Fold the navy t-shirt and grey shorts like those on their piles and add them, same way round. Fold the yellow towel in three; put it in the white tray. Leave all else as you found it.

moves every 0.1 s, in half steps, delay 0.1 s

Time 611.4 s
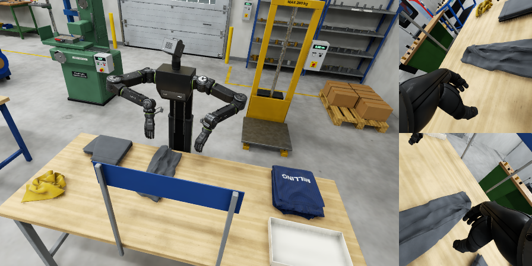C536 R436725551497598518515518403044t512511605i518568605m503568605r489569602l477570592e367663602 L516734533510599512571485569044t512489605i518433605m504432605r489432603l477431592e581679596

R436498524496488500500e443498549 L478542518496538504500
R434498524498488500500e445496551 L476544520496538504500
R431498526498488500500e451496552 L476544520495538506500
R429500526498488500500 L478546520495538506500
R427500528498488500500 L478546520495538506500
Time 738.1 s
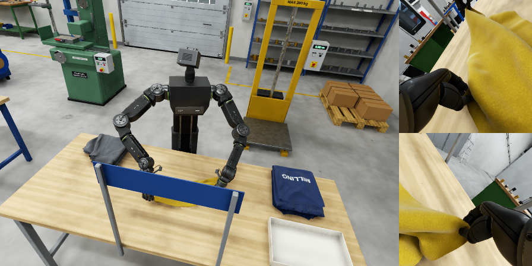C536 R450768457501600495523495403001t514536603i517551605m503549604r489545602l477546592e397694533 L541783471501600501569498572001t512463602i518448606m503450605r490454603l477453592e583709550

R505486507 L528460500496462504500m500506498
R505486507498502500500 L528460504496462504500t503485493
R505484507 L528460506496462504500i498514495
R505482507498504500500 L527458510496462504500r500501500
R505480508498502500500 L525458512496462502500
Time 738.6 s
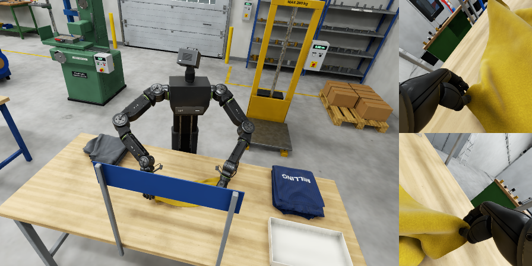C536 R451765458501600494523494403001t514536603i517551605m503549604r489545602l477546592e396693533 L546776472499600498549502587001t511463602i518449606m503451605r490455603l477454592e591705554

R505478510496502500500 L525456514496462502500
R505478510496502500500 L525456514496462502500i499514495
R505476512 L525454514494462501500e526494522
R505474510498504498500 L523454514494464501500
R505470510 L523450514494464501500m501506497
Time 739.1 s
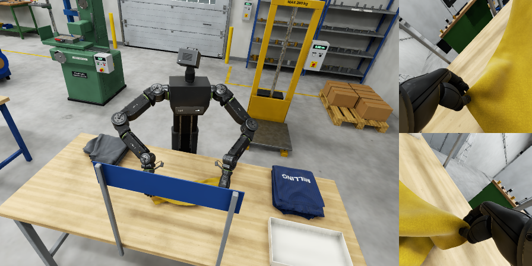C536 R452761459502600492521492403001t514536603i517551605m503549604r489545602l477546592e394692534 L551767474499600495525505597001t510463602i518449606m503450605r490456603l477454592e598704559

R507468513498504500500 L519448514494468503500
R507464513496504500500 L519446514494472501500
R507462515 L517444516496476502500
R505456514496504500500 L517442516496478500500
R505452514496504500500 L515440515496480500500
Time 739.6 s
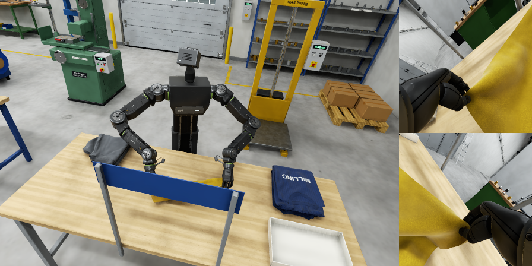C536 R453754461502600490518490402001t514536603i517551605m503549604r489545602l477546592e392690535 L555757476499600491506509599001t510463602i518450606m504450605r490456603l477454592e602703563

R505446514496504500500 L513438515494482499500
R505444516496504500500e488478503 L513436515494482499500
R505444516496504500500e488476503 L511436513494484499500
R505446516m501495498 L511440513496484500500
R505454514498502498500 L507448511496488500500
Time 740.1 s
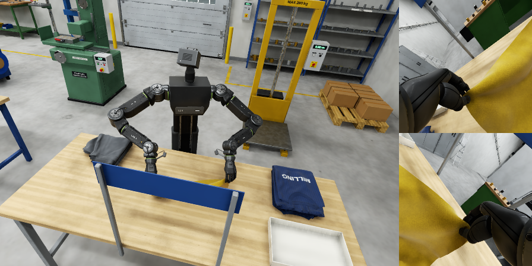C536 R454744464502599487516487402001t513536602i517551605m503549604r489545602l477546592e389686536 L557745478501599487494513599000t510463602i518450606m504450605r490456603l477454592e605700565

R503464510498502500500 L505460508498490500500
R503476508 L503474506498494500500
R502488504
hold
hold
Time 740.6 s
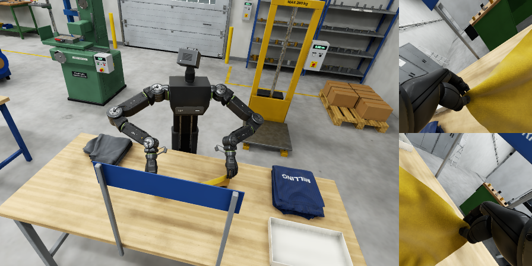C536 R454739465502599487515487402001t514536602i517551605m504549605r489545602l477546592e388685537 L558740479502599486490514599000t510463602i518450606m504450605r490456603l477454592e606699566

hold
hold
hold
R502498502 L498500504
hold
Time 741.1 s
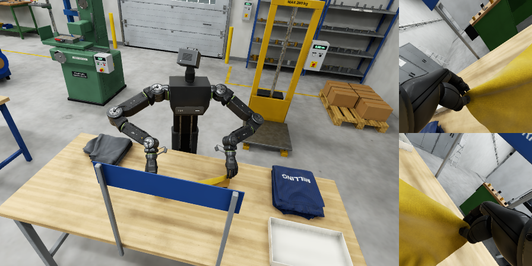C536 R455739465502599487515487402001t514536602i517551605m504549605r489545602l477546592e389685537 L558740479502599486490514599000t510463602i518450606m504450605r490456603l477454592e606699566

hold
hold
hold
hold
hold
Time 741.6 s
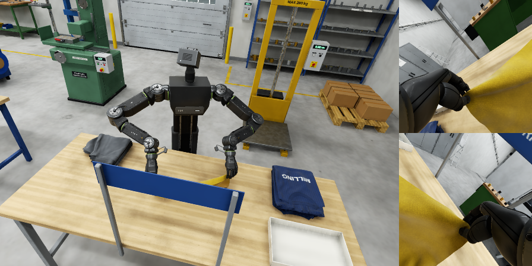C536 R455739465502599487515487402001t514536602i517551605m504549605r489545602l477546592e389685537 L558740479502599486490514599000t510463602i518450606m504450605r490456603l477454592e606699566

hold
hold
hold
hold
hold
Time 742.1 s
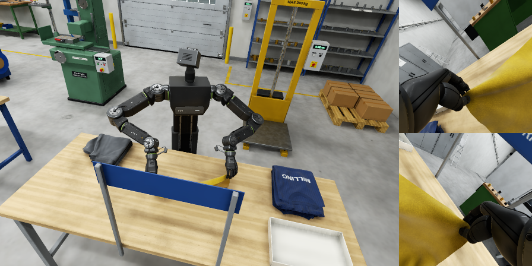C536 R455739465502599487515487402001t514536602i517551605m504549605r489545602l477546592e389685537 L558740479502599486490514599000t510463602i518450606m504450605r490456603l477454592e606699566

R501498512 L505498512500498500500
R502496524 L508496525
R504494541498500498500 L516494544500496500500
R505492555 L521490558
R507494563 L526490569500494500500e534480547
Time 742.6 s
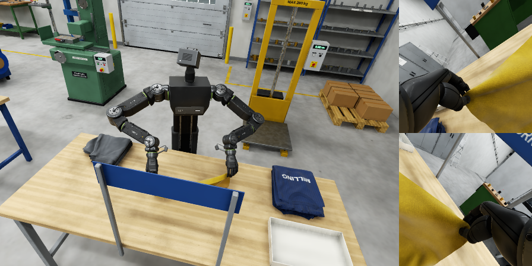C536 R455739469502599486515486402001t514536602i517551605m504549605r489545602l477546592e387685538 L560739484502599486488514598000t510463602i518450606m504450605r490456603l477454592e608698569

R508494565r500499500 L526490571
R507494557 L523492562500494500500
R506496545 L518494550
R504496528 L511496531
R501498516
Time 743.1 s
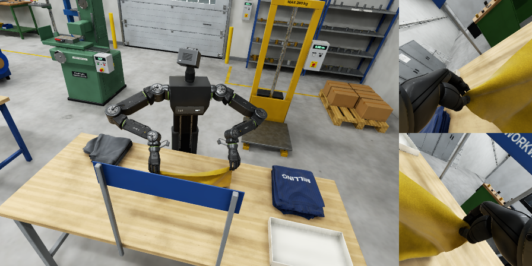C536 R457738479503599486515485402001t514536602i517551605m504549605r489545602l477546592e384685542 L564738495502599486485514598000t510463602i518450606m504450605r490456603l477454592e614695578

R499498508500502500500
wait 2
R500498502500500500500
hold
B498501499
B492504496
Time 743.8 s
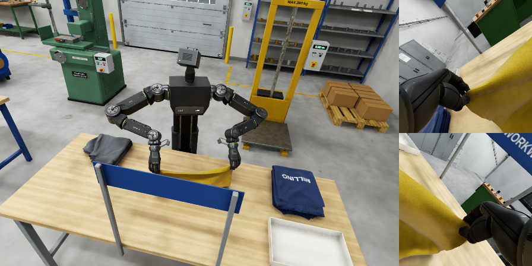C536 R457738480503599486514486402001t514536602i517551605m504549605r489545602l477546592e384685542 L564738496502599486485514598000t510463602i518450606m504450605r490456603l477454592e614694579

B483508492
L501496508 B475512488
B467515484
B459519480
B453522477
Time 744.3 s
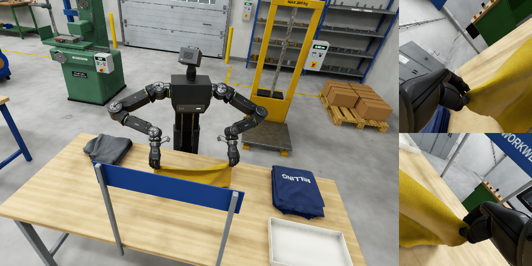C536 R455738494502599486510486402001t513536602i517551605m504549605r489545602l477546592e385685562 L563738505502599486489514598000t510463602i518450606m504450605r490456603l477454592e617694588

B447526474
B443528472
Rt502516493 B438530470
B436531469
B434532468
